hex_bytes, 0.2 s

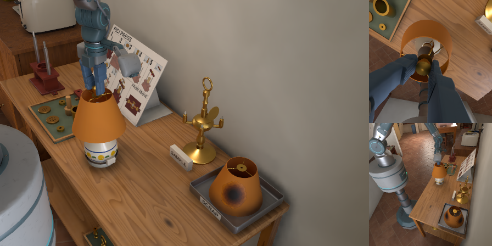R -230 648 1029, 0 100 -1, 83 -1 -55, 25. Base. Camera 948, 4 59 80, 100 -7 0

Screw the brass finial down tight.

7D47F98127FE7FFB41FFF800800800
